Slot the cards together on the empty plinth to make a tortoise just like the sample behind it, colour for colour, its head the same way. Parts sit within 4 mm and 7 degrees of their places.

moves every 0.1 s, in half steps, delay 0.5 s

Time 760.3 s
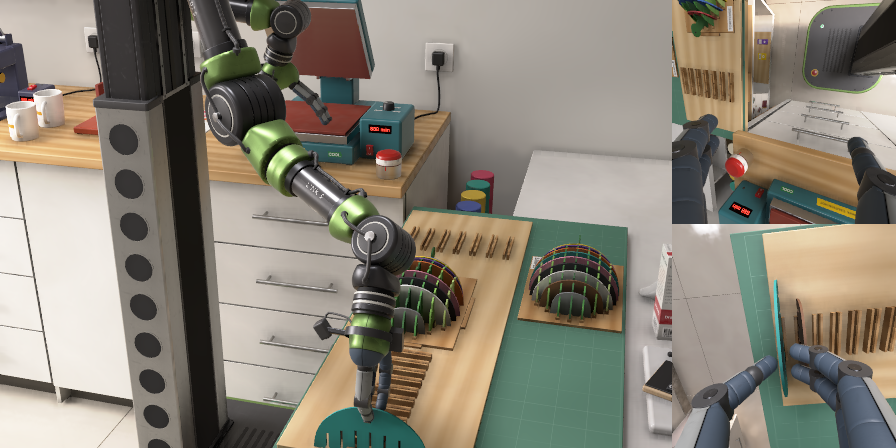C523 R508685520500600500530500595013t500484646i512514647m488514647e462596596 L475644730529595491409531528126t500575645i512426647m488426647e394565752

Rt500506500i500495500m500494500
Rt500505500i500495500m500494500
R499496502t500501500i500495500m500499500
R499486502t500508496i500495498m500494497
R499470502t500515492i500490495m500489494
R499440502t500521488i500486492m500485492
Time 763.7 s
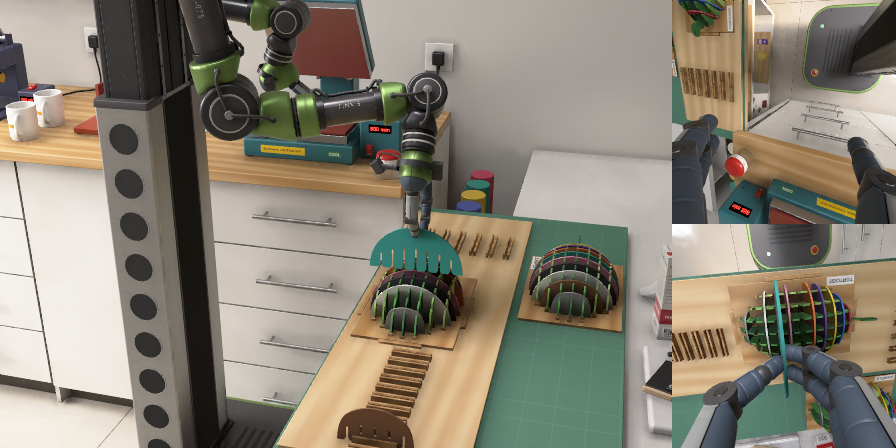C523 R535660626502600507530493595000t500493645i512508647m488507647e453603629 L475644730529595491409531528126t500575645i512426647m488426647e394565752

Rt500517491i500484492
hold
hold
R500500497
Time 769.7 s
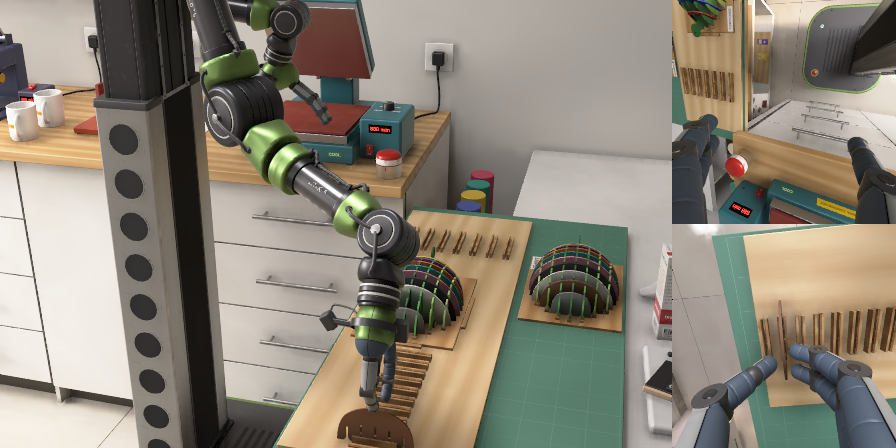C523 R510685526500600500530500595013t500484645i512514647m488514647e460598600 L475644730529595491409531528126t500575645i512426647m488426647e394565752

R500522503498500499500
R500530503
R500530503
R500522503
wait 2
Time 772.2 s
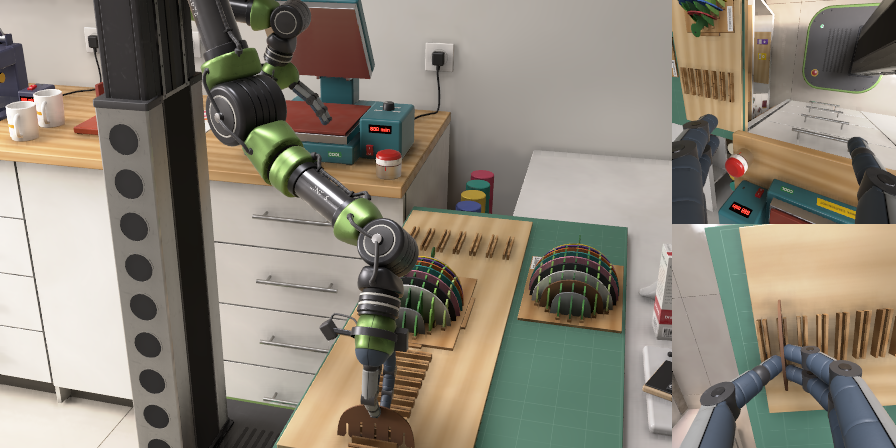C523 R511688526500600500530500595000t500492644i512507646m488507646e461598600 L475644730529595491409531528126t500575645i512426647m488426647e394565752

R529478637506500499500
R529478637
R529478637506500499500
R529478637506500499500
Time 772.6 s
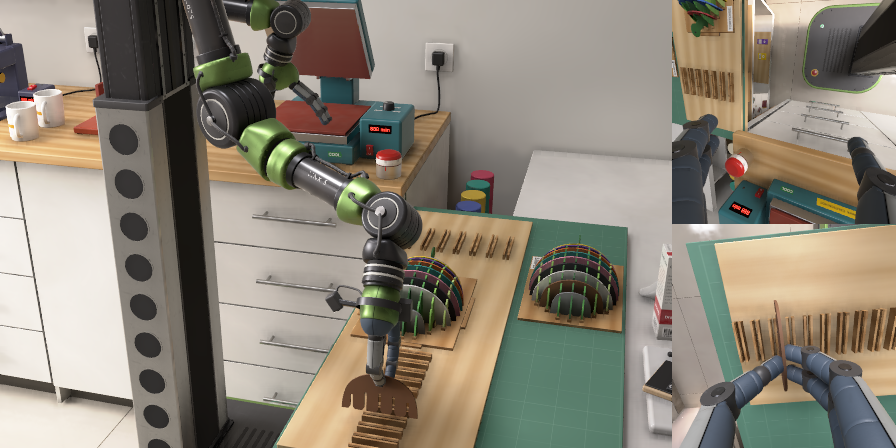C523 R514682541501600501530499595000t500493644i512507646m488507646e455601610 L475644730529595491409531528126t500575645i512426647m488426647e394566752

R530478636
R529478637506500499500
R530478636506500499500
R529478637506500499500
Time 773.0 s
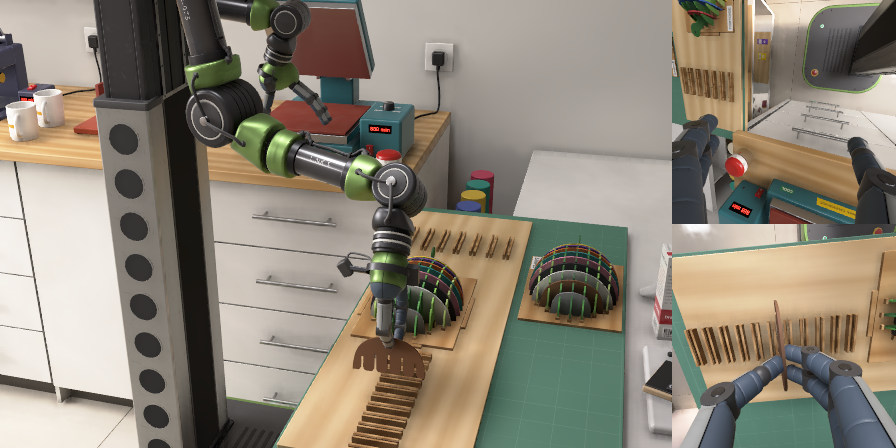C523 R519679563501600502530497595000t500493644i512507646m488507646e449604619 L475644730529595491409531528126t500575645i512426647m488426647e394566752

R528478635506500499500
R528478629506500499500
R525482609
R522486587
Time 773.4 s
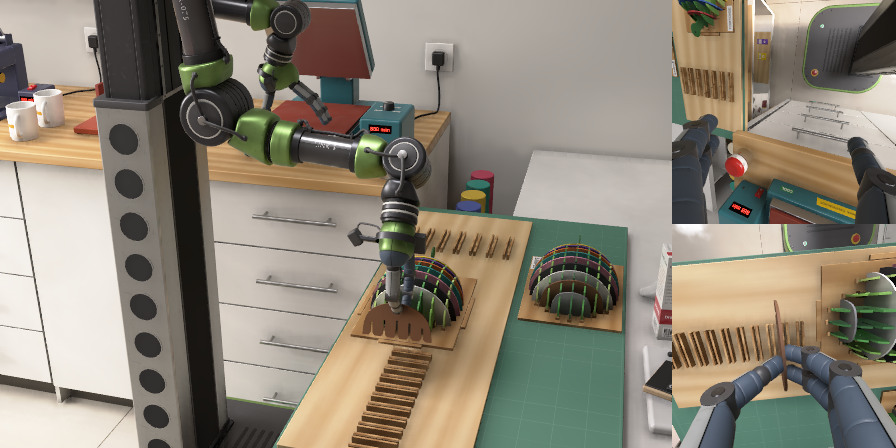C523 R523675584502600504530495595000t500493644i512507646m488507646e446604623 L475644730529595491409531528126t500575645i512426647m488426647e394566752

R513490555
R507494528503500500500
hold
hold
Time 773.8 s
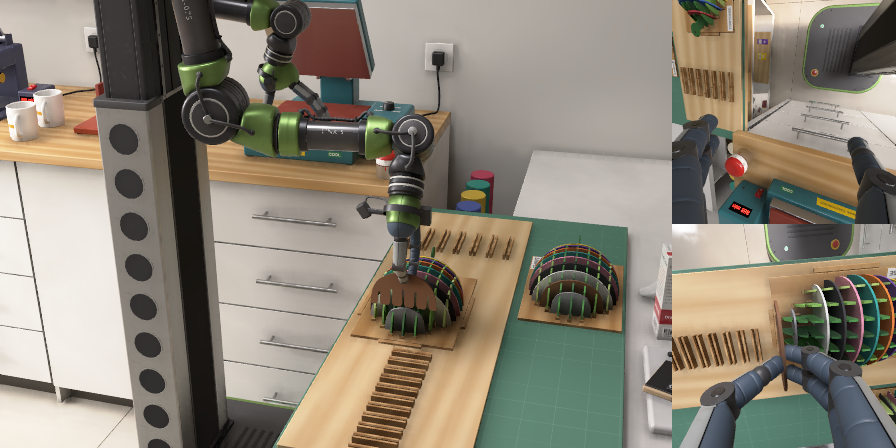C523 R528672604502600506530493595000t500493644i512507646m488507646e446604626 L475644730529595491409531528126t500575645i512426647m488426647e394565752

R500500500
hold
hold
R500504500503500500500
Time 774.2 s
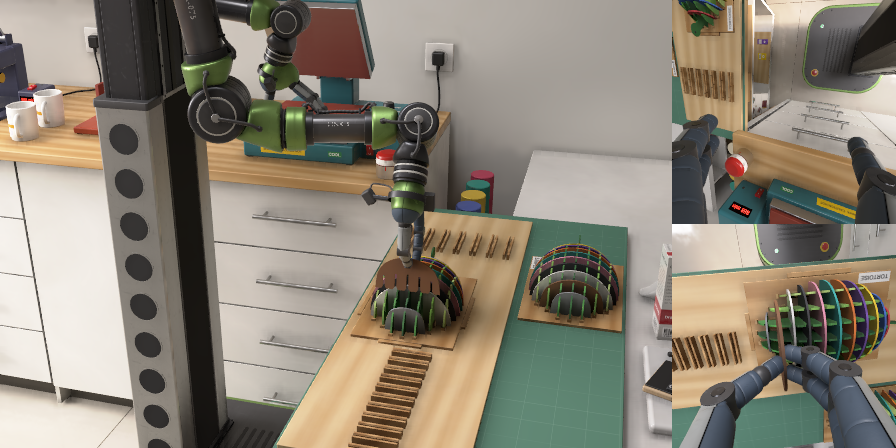C523 R529671611503600507530492595000t500493644i512507646m488507646e448604626 L475644730529595491409531528126t500575645i512426647m488426647e394565752

R500510497506500499500
R500526497
R498540499
R498552499t500515493m500484492
R500554500
R500550500
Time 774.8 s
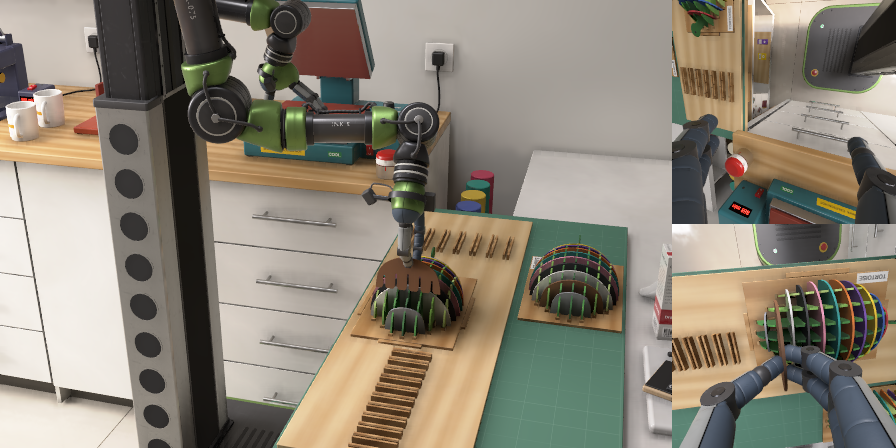C523 R530671611503600508530491595000t500493644i512507646m488507646e448604626 L475644730529595491409531528126t500575645i512426647m488426647e394565752

R500540500
R499526502
hold
hold
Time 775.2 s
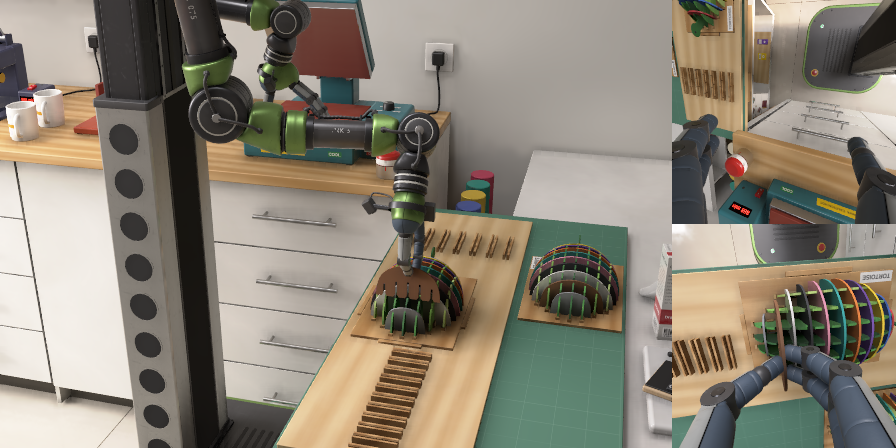C523 R529677611503599510530490595000t500493644i512507646m488507646e449604626 L475644730529595491409531528126t500575645i512426647m488426647e394565752

hold
R498500499
hold
Rt500515493m500486493
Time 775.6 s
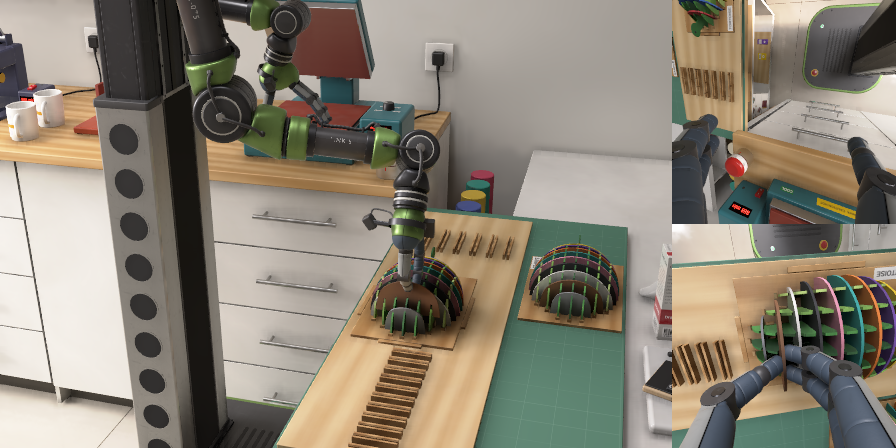C523 R530683611503599510530490595000t500492644i512507646m488507646e450604626 L475644730529595491409531528126t500575645i512426647m488426647e394565752

Rt500507497i500493497m500493497
R500498500t500499500i500501500m500501500
R500496500t500498500i500502500m500502500
R500494500t500497500i500503500m500503500
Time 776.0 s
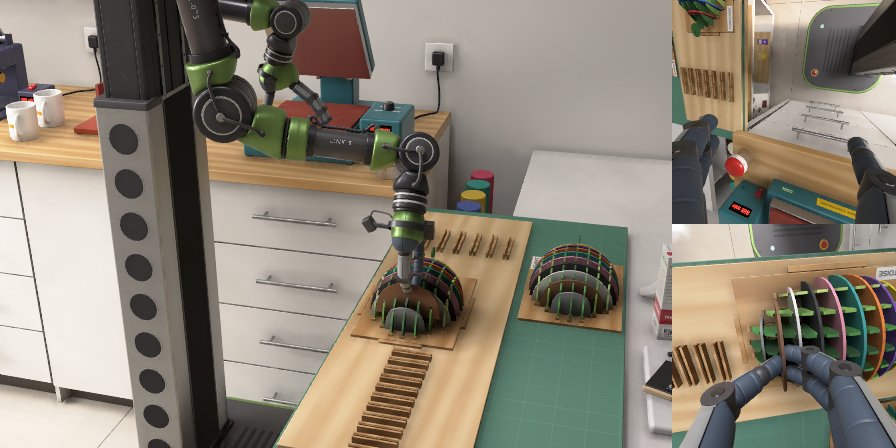C523 R529684611503599510530490595000t500492644i512507646m488507646e450604626 L475644730529595491409531528126t500575645i512426647m488426647e394565752

R500488500t500497500i500503500m500503500
R497480500t500495500i500505500m500505500
R496460509498500496500
R491440526493500492500
R483428552486500485500t500499501m500502500
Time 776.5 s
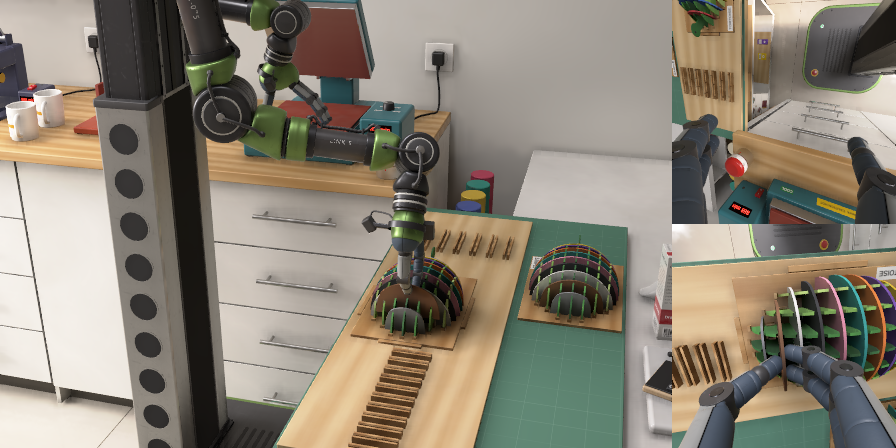C523 R530683611503599510530490595002t500490645i512509646m488509647e450604626 L475644730529595491409531528126t500575645i512426647m488426647e394565752

R471430581478502476500
R468442591476502472500
R470454583479502474500
R480470560485500481500
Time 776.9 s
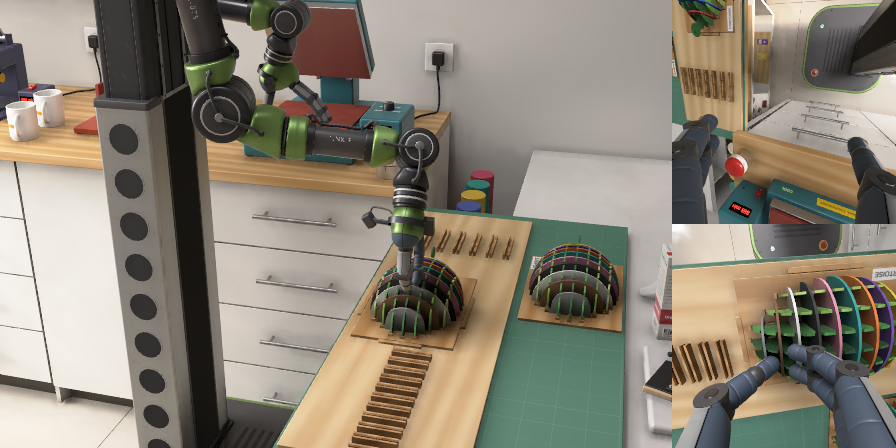C523 R529680611504599510530490595011t500486645i512513646m488513647e447604626 L475644730529595491409531528126t500575645i512426647m488426647e394565752

hold
hold
hold
hold
